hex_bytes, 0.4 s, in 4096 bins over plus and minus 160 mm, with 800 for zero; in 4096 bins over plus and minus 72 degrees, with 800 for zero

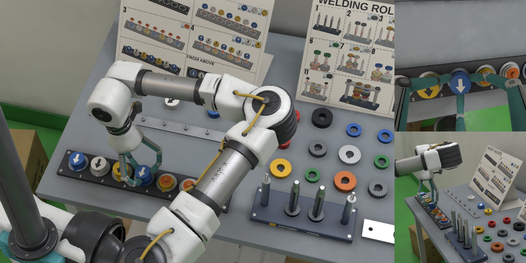R -199 1425 834, 14 99 -4, 63 -12 -77, 34, tips 0 -24 198, 21 12 199, -19 11 199. Base. Camera 1468, -4 83 56, 100 4 0

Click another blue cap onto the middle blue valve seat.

7FC80983689878F800E36800800800800800800800800800800800800
